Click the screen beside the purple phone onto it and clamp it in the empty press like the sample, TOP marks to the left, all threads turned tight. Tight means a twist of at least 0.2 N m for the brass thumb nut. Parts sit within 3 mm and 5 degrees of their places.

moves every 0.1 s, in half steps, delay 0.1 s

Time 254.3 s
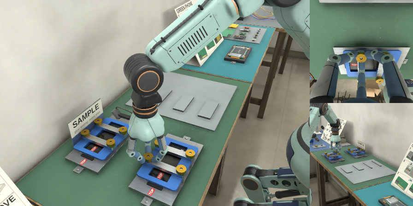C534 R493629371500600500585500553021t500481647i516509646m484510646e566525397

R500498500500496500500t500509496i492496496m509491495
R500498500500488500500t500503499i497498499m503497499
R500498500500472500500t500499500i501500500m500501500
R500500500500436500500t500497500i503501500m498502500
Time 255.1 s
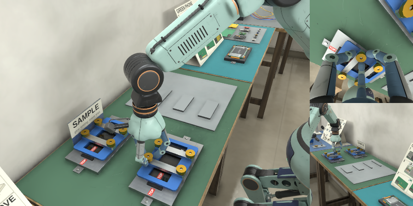C534 R493628371500600500522500598030t500476647i520511645m480512646e566525397

R500500500500382500500i501500501m499500500
R500500500500382500500
R500500500499382499500
R500500500499382499500
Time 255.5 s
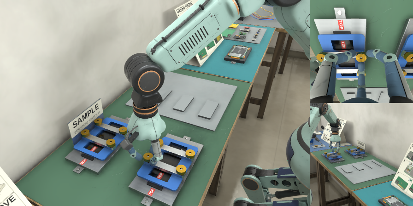C534 R493628371500600500438500579032t500476646i521512646m479512646e566525397

R500500500500380500500
R500500500500380500500
R500500500500382500500
R500500500499384499500
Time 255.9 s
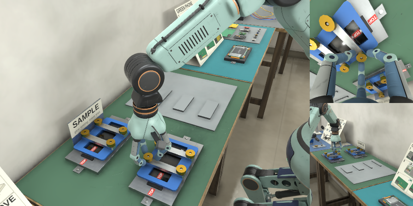C534 R493628371500600500400500501032t500476646i521512646m479512646e566525397

R500500500499392499500
R500500500500430500500
R500500500500476500500
R500500500500496500500
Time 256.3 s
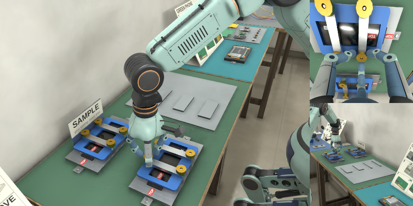C534 R493628371500600500419500442032t500476646i521512646m479512646e566525397

hold
Rt500505500i496498500m504498500
hold
Rt500505500i496498500m504498500
R500500500500502500500t500501500i499500500m500499500
